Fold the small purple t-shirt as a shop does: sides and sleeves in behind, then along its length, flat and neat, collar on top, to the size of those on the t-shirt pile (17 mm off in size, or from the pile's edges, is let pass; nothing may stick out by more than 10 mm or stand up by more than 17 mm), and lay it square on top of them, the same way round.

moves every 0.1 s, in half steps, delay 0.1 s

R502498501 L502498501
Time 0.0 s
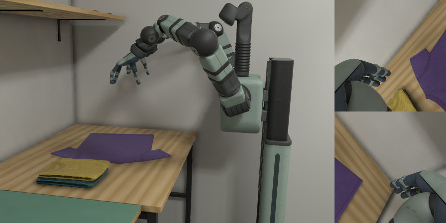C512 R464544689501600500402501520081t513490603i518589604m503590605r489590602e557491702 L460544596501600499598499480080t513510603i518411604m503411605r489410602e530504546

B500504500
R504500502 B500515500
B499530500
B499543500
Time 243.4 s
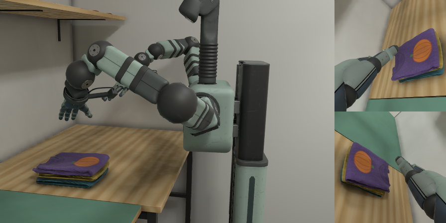C512 R457567606494600493433491426025t547587562i522620581m504628585r485622582e526510676 L438567493497600507547508412043t564446584i520394595m504387598r486386589e507536446

Lt457551512i499513506m500516505
Lt469528500m500509502r502511504
hold
Rr500501498 Lt493505499
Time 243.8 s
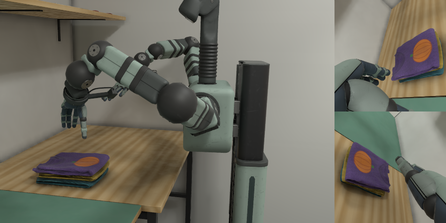C512 R457567606494600493433491426025t547587562i522620581m504628585r485622582e526510676 L438567493497600507547508412080t517508604i518413605m504409605r489409602e507536446

Rt508494504i499496505m500498503r500501499
Rt519472517i498489511m499490510r501496504
Rt512447532i496476519m499478515r502489510
Rt484427538i496475517m499471514r504476518
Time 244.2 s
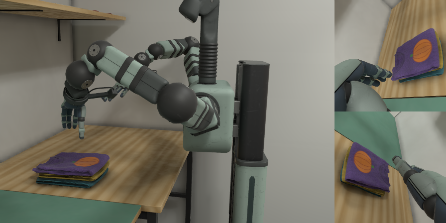C512 R457567606494600493433491426032t560574572i521614589m504623591r485620584e526510676 L438567493497600507547508412080t513510603i518414605m504410605r490410602e507536446

Rt452426526i497483511m500474510r503477514
Rt457450512i499489505m500483505r502480510
Rt469473500m500490503r501488505
Rt487489497
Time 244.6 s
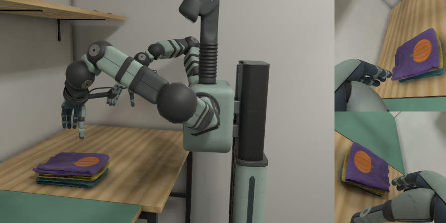C512 R457567606494600493433491426081t522497605i518591603m503593604r489594600e526510676 L438567493497600507547508412080t513511603i518414605m504410605r490410602e507536446

Rt495494499i500499501
Rt497497499
hold
hold
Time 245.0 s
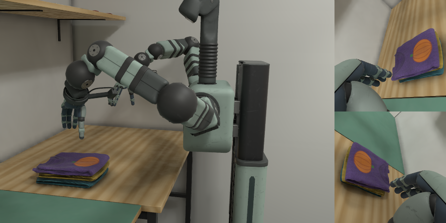C512 R457567606494600493433491426081t514489603i518590604m503590605r489590602e526510676 L438567493497600507547508412080t513511603i518414605m504410605r490410602e507536446

hold
hold
hold
hold
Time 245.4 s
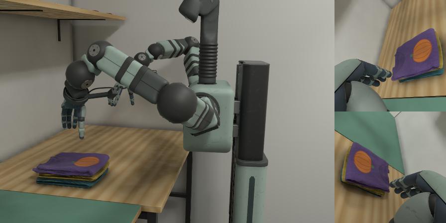C512 R457567606494600493433491426081t513489603i518589604m503590605r489590602e526510676 L438567493497600507547508412080t513511603i518414605m504410605r490410602e507536446

hold
hold
hold
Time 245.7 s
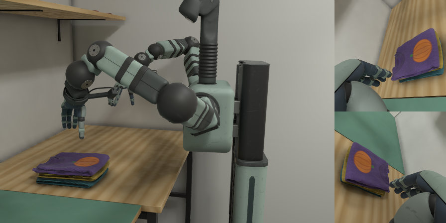C512 R457567606494600493433491426081t513489603i518589604m503590605r489590602e526510676 L438567493497600507547508412080t513511603i518414605m504410605r490410602e507536446

hold
hold
hold
hold
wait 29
done
